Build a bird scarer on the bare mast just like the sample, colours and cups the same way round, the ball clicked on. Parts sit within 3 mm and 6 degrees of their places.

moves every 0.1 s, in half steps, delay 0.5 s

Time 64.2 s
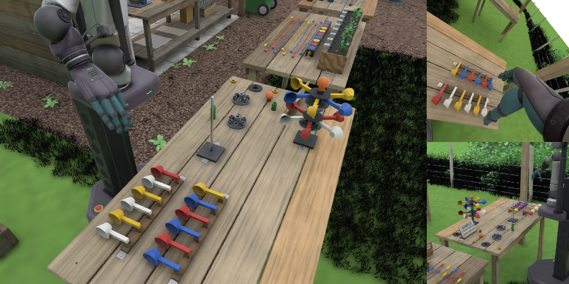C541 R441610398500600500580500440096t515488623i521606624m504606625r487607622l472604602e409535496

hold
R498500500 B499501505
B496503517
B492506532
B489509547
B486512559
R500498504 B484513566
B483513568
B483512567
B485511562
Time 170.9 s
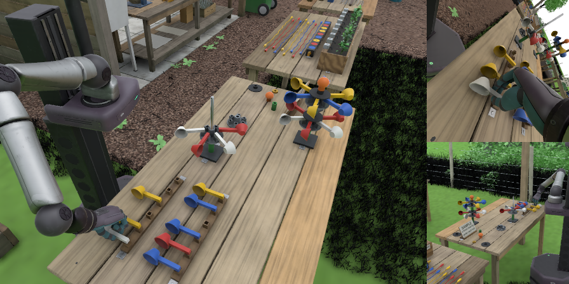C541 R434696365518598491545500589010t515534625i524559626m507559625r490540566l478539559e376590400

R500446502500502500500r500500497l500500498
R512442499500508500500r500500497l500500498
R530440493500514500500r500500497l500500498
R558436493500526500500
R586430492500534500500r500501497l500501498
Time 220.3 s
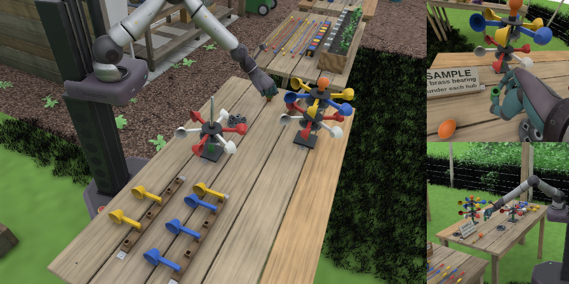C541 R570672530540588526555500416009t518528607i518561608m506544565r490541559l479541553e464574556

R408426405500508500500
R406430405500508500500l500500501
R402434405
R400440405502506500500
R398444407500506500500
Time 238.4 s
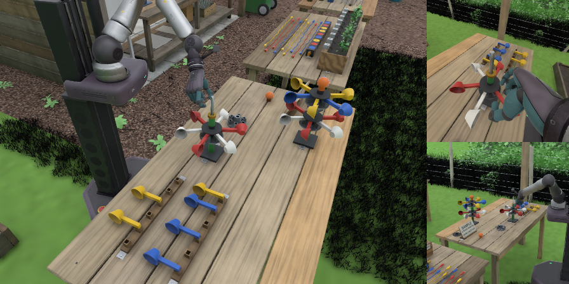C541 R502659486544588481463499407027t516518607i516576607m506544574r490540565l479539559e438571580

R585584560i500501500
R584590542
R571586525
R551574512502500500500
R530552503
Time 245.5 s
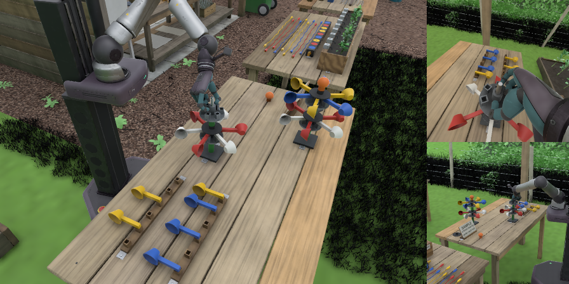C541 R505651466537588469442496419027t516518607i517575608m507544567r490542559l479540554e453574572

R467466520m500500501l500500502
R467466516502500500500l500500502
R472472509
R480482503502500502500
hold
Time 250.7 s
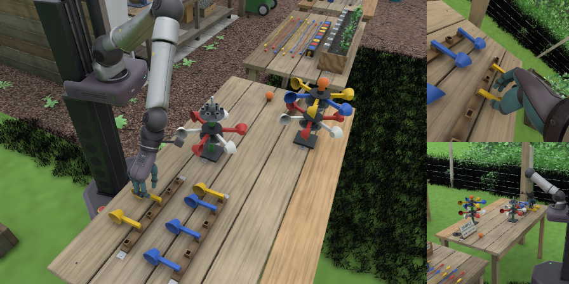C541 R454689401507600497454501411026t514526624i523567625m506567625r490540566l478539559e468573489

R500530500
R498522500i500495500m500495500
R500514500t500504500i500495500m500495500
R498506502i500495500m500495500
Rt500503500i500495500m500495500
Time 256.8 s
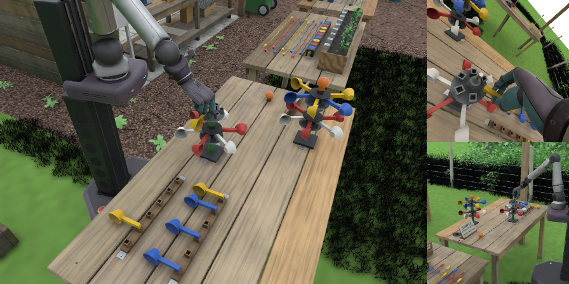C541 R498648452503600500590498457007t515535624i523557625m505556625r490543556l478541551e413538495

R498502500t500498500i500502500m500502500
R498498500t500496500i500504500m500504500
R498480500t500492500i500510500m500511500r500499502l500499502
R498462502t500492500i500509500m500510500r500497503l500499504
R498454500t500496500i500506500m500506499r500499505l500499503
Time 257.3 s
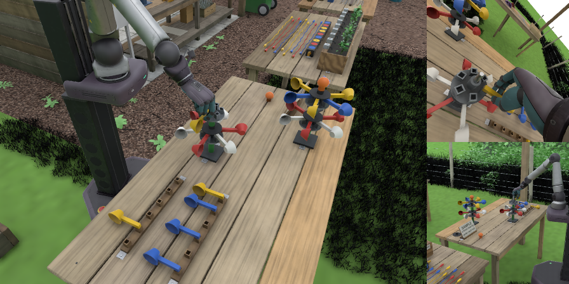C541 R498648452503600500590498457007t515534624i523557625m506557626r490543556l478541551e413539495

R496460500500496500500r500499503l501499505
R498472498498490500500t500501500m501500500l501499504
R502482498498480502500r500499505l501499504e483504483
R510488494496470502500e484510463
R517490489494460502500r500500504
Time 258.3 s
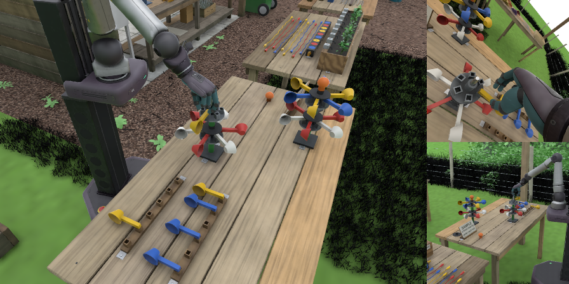C541 R499640451502600499595498468027t515526624i523568625m507568625r490540565l479539559e409538496

R537536448492450500500
R529550441494452500500
R519562437494452498500
R509574432494452498500
R499582432492452498500
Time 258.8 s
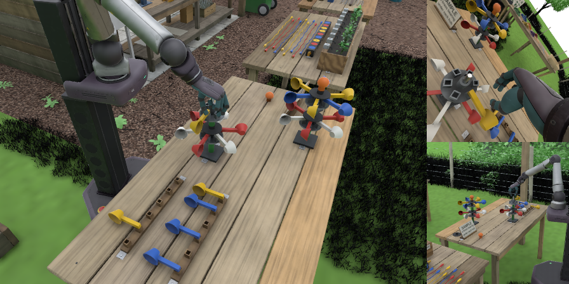C541 R506641445501600494600499502026t515526624i523568625m507568625r490540566l479539559e410544481

R491586434492450496500
R483588433492450496500
R477590435494450496500
R473590437494452496500
R471588441494452496500
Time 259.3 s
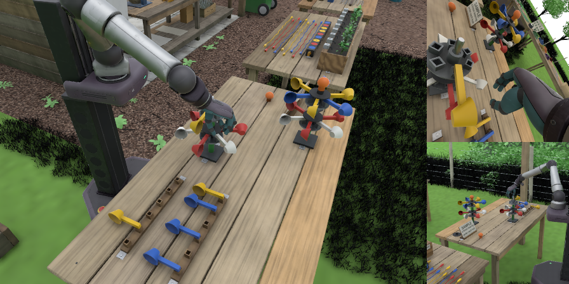C541 R511653432505599491593499536026t515526624i523568625m507568625r490540566l479539559e413559459

R471584445494452496500
R472580451494452496500
R478576459494454496500
R485562471496462496500
R493548482496472496500
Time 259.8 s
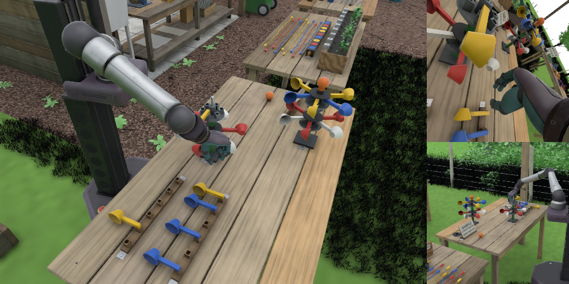C541 R509669419510599489577499564026t515526624i523568625m507568625r490540566l479539559e414580443

R496528492498484498500
hold
hold
hold
hold
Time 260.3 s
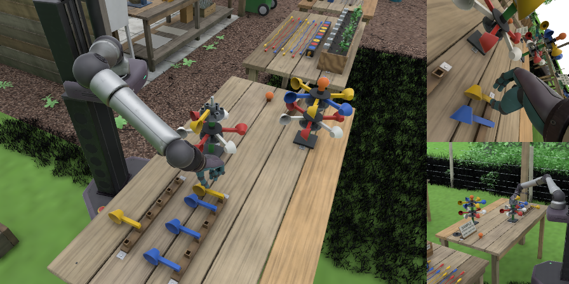C541 R504687409518598490550499586026t515526624i523568625m507568625r490540566l479539559e418600436

R500508500
R502518500
R504528498498502500500
R506532498t500504500i500495500m500495500
R506528498
R504522500500500500500t500504500i500495500m500494500
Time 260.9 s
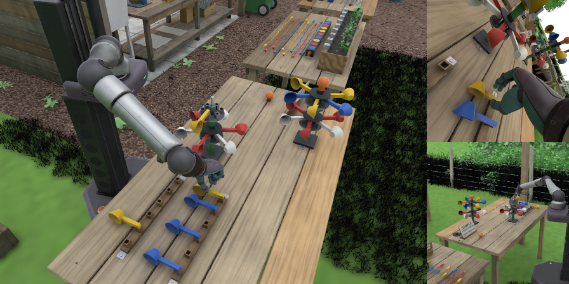C541 R504689408519598491546500589026t515526624i523568625m507568625r490540566l479539559e420604436

Rt500504500i500494500m500494500
R500504502i500495500m500494500
Rt500503501i500494500m500495500
Rt500504500m500499499
Rt500505500
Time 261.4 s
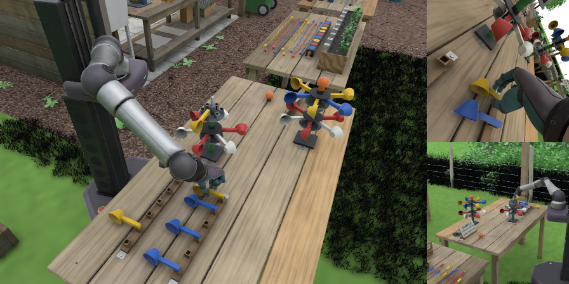C541 R505695407519598490547500589019t515529624i523563626m507563626r490540566l479539559e422607435

Rt500507498i499496499m499495498
R498486502t501513495i499492497m499491497r500500497l500500498
R498474502t502519492i498489495m499488495l501500497
R496458502t502518493i498491496m500490496r500500497
R496452504t502520493i498491497m499490496r500500497l501501497
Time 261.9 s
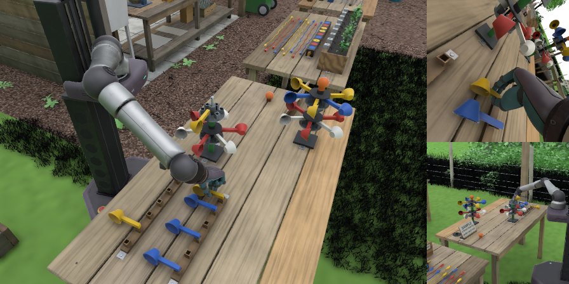C541 R505696407519598490546500589010t515533625i524557626m507558626r490540566l479539559e423609435

R496454504500506500500i498490497r500500497
R498458506500514500500i498490496m499489495l500500498
R502458506500526500500r500500497l500500498
R506454508500538502500
R515448513502552502500t502518494i498491497m499491496r500501497l500501498
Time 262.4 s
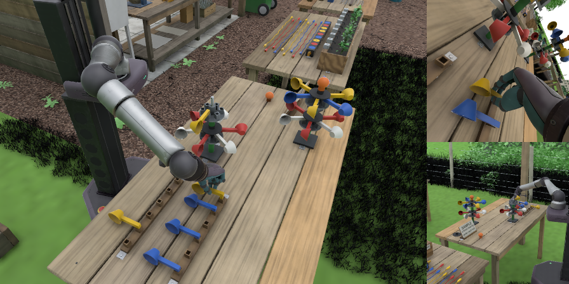C541 R505693407519598490546500589007t515534624i524556625m506556625r490540563l479539557e422607435

R523442515502562500500
R531442520502570500500
R537446524502574500500r499501499l500501499
R541452526502576500500
R545454530500576498500t502517494r500501499l500501499
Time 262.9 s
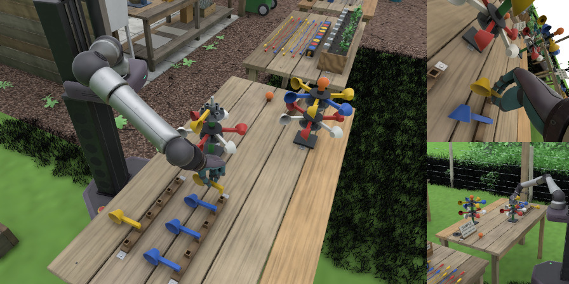C541 R505684408516598487560501580007t515534624i523556625m506556626r490540558l479540553e418598436

R547456532500576498500m500492496r500502499
R546456534500576498500i499492496
R546456538502576500500
R546454540502576500500
R544452544500576498500t502518494i498491497m500491496
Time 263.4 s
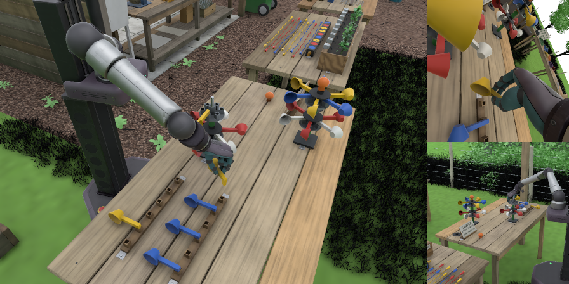C541 R512673412507598483591500541007t515534624i523556626m505556626r490542556l478541551e417581443

R542450548500574498500t502520493i498490497
R536448552500572498500m500490495e604458673
R531446556500570498500e596476677
R527444561498570498500t501518493m499491495e585492680
R523442569498570498500t501517494i498491496m498492496e573506682
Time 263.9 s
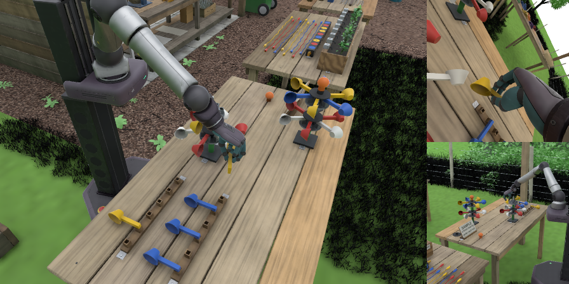C541 R521666418498598482600501494007t515534624i524556625m506556626r490543556l478542551e431563462

R514438583498572498500t501516495i498492497
R505436594498574500500
R493438608498576500500t501517494i498491497
R482442617498578500500t501518494
R472454623498576500500
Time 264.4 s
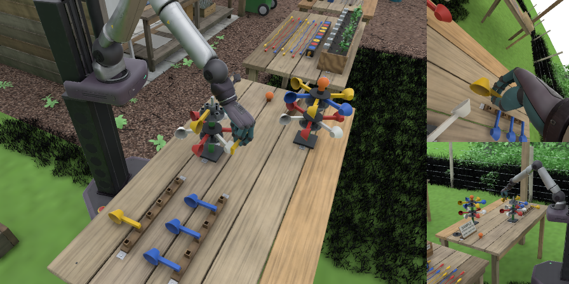C541 R529655430491599487581500442007t515534624i524556626m507556626r490543556l478542551e452555495

R464466618500572500500
R467484595500560502500t501516495
R473498567500546502500
R482506535500528504500
R489506516
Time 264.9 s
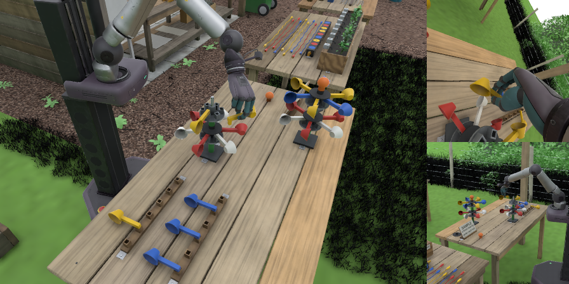C541 R529643451487599492541498409007t515534624i524556626m506556626r490543556l478542551e460558530

Rt501515495i498493497m500493497
hold
hold
Ri499492497
Rt502517495
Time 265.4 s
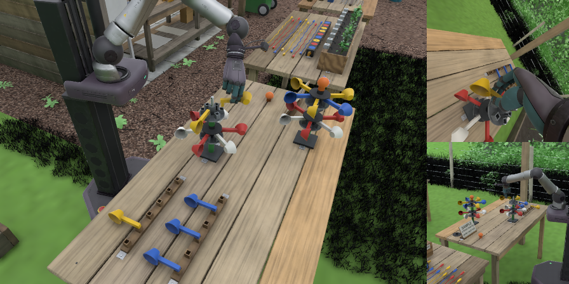C541 R524641467486599497507498400007t515534624i524555626m506556626r490543556l478542551e459562547

Rt502517494m500492496
R496500498
Rt501516495
hold
hold
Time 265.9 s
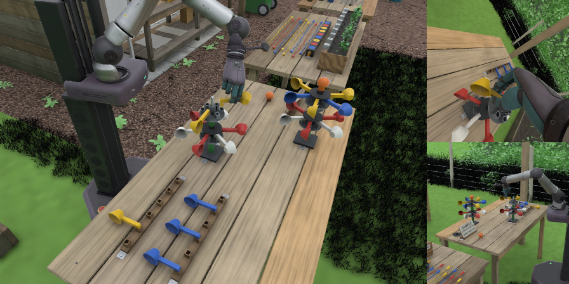C541 R524641467485599497506498400007t515534624i523556625m506556626r490543556l478542551e459562547

R498502496498502498500t501515495m499493497
R498504494496504498500
R498510494t501514495
R498514496i498493497
R498516498
R498516498t502516495i498492497
R498512498t502519494i499490497m499491496
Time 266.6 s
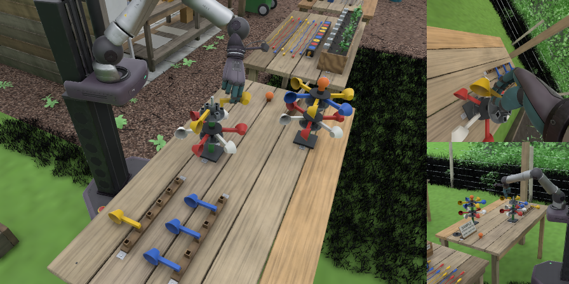C541 R523641467485599497506498400007t515534624i524556625m507556626r490543556l478542551e459563547

Rt502520493i498490496
Ri498489496
Rt502518494i498490496
Rt502517494i499491496m499492496
Rt501516495
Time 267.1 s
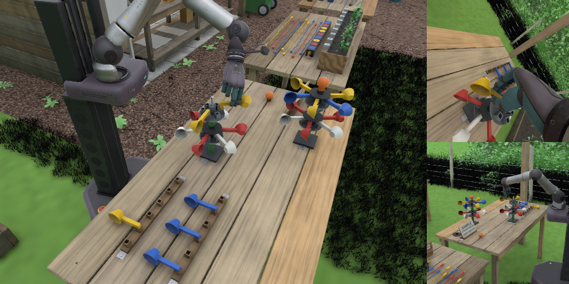C541 R524644466486599495504496400007t515534624i523556625m507556626r490543556l478542551e461564548

R496502498t501515495i498492497m499493497
R498510500
R498514500t502517495m500492497
R498516500
hold
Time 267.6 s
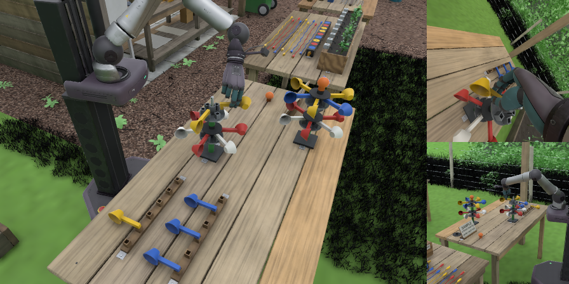C541 R524645466486599495504496400007t515534624i524556626m506556626r490543556l478542551e461565548

R498506500t501515495m499493497
R498502498500500500500t501513496i499492497m499494497
Rt501511496i499493497
Rt501510497i499494498
Rm500495498
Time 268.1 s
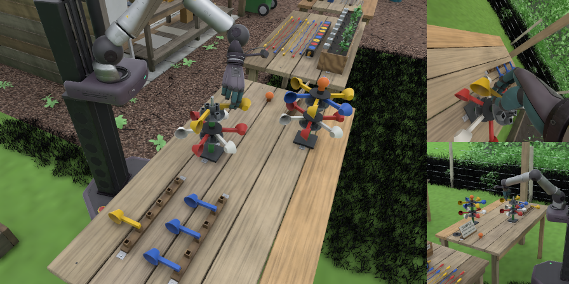C541 R524647467485599495504496400007t515534624i524556626m506556626r490543556l478542551e462566548

Rt501509497i499496498m500496498
R498500500t500503499i500498499m500499499
R498502500t500499500i500501500m500501500
Rt500497500i500503500m500503500
R498498498t500495500i500505500m500505500
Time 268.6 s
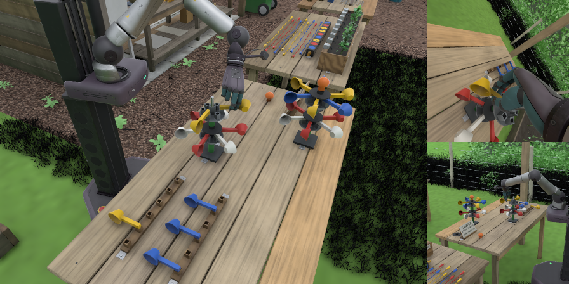C541 R524648467485599495504496400007t515533625i524556625m506556626r490543556l478542551e462566548

R500478498t500491500i500511500m500511500r500498504l501498502
R502458498t500495500i500509500m500509500r500499503l501497503
R501448486500502500500t500498500r500498507l501498506
R496452468500506498500t500501500m500501500r500500504l500499505
R487474431500512496500r500499502
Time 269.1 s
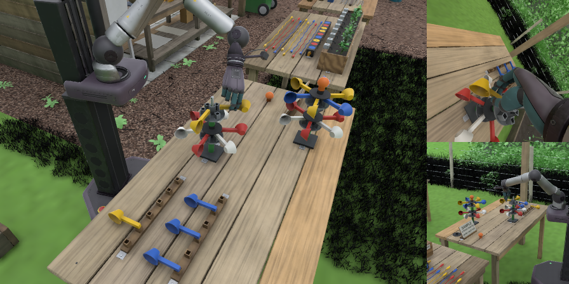C541 R524648467485599495504496400011t515531625i524557625m507558626r490543556l478542551e462566548

R475498401502516492500t500501500r500500502l500500502
R466524378502520490500
R460540370500522490500r500500502l501500502
R456552368500524490500r500500502
R452560370500522490500l500500501
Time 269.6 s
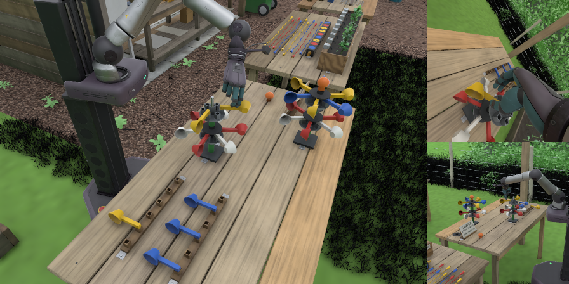C541 R524641465485599495503496400028t515525625i524568625m507568626r490541562l479539557e461564547

R450566373501522488500r500499501
R448568375498520490500r500499501
R448568377498520490500
R448570379498520490500
R448570379498520490500
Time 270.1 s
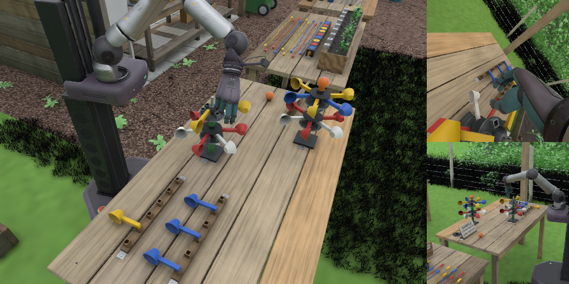C541 R518646442491600498489497401027t515526625i524568625m507568626r490541565l479539559e467567534

R446570379498518492500
R446570379498516492500
R444570381498516492500
R444570381498516492500
R444568381498514494500
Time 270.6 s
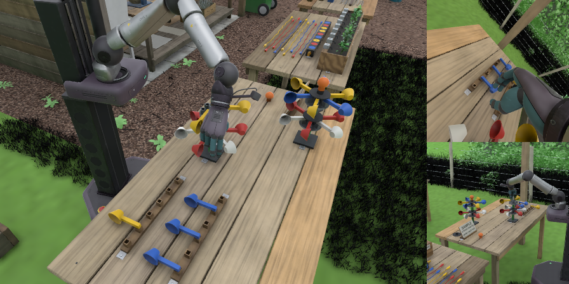C541 R510658419497600499476498403027t515526625i524568625m507568626r490540566l478539560e475574516

R446566383498512494500
R447564391498512494500
R456554412
R467544436498506496500
R482526463
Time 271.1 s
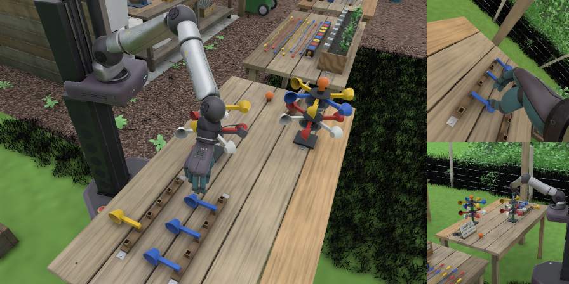C541 R498674392503600498463500407027t515526625i524568625m507568626r490540566l478539560e477586495

hold
R496502496
hold
hold
hold
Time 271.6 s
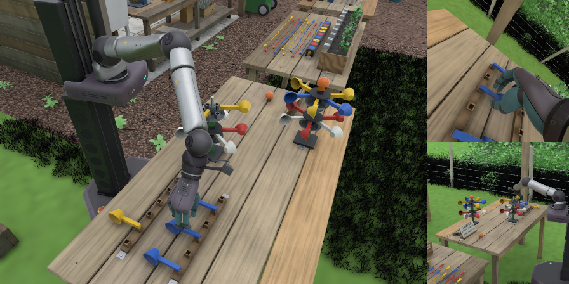C541 R489687371506600498456500410027t515526625i524568625m507568626r490540566l478539560e474598476

hold
R500496504
hold
hold
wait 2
R500508502500502500500
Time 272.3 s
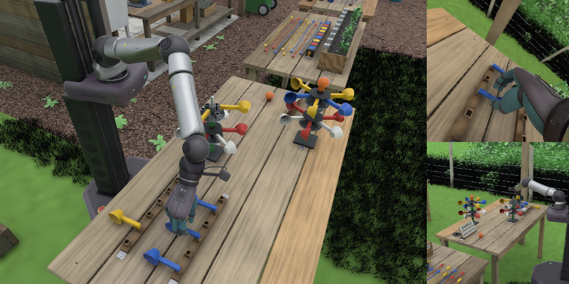C541 R488689368506600497455500411027t515526625i524568625m507568626r490540566l478539560e473600474

R500520502498504500500
R502532500
R502536500t500506500i500495500m500494500
R502532500
R500522500500500500500i500495500m500494499
Rt500505500i500495500m500494499
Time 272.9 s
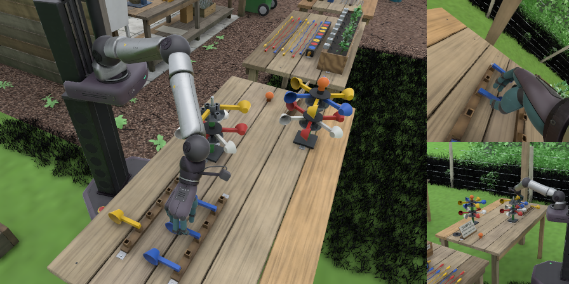C541 R488689369506600497455500411027t515526625i524568625m507568626r490540566l478539560e473600474

Rt500505500i500495500m500494500
R498500502t500505500i499495500
Rt500504498i499499499m499499499
Rt501511496i499496498m499496497r500501498l501501498
R500498502t502518493i499493497m499492495r500500497
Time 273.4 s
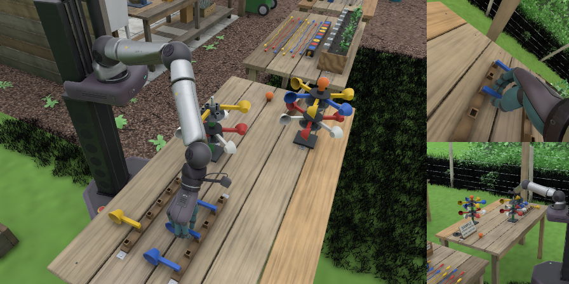C541 R489696368506600496454499411015t515532625i524562625m507561625r490540566l478539560e474605473

R498486502t502518493i499492497m500491495r500500497l501500497
R496472502i498492497r500500497l500500497
R496452504m499491496r500500497
R494438508t501517494r500500497l500500498
R491420526m499491496r500500497l501501498
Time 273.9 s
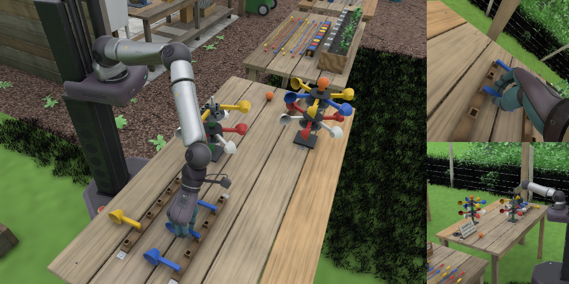C541 R489696369506600496454500411008t515536624i524559625m506559625r490541565l479539559e474606473

R488406545
R485398571r500501497l500501498
R480398587
R477400599
R475404603502498502500r499501499l500501498
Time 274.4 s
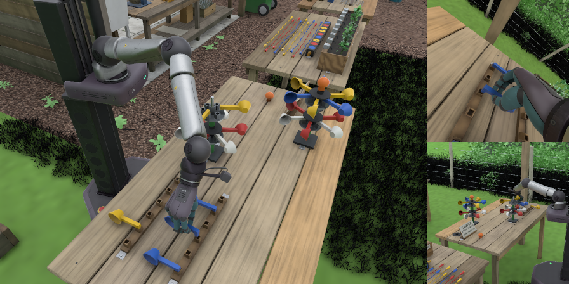C541 R488690369506600496454499411007t515536624i523559625m506558624r490540561l479540555e474601474

R475408609502496502500e479412607
R475412611
R476414615500494502500r500501499
R476418615500492500500
R476422619502490502500
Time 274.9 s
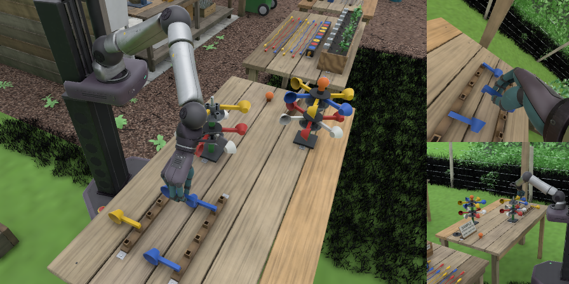C541 R485668384506600496454499411007t515536624i523559625m506558625r490541557l479541552e473582489

R478428621502490502500
R484434625502486502500
R488440628502484502500
R496448630502478504500t500517494r500501500
R504458632500474506500
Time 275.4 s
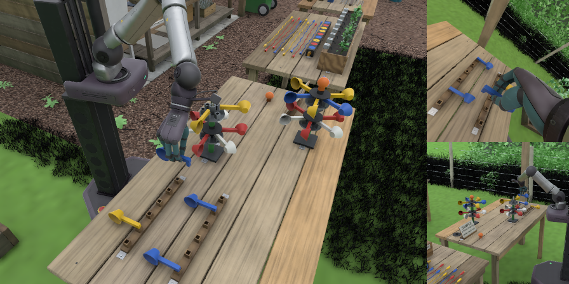C541 R481652405506600496457499410007t515536624i523559625m506558625r490542556l478542551e467565512

R516472635500468506500
R528486633500464506500
R542504626500460506500
R549518612500460506500
R546528588500466506500
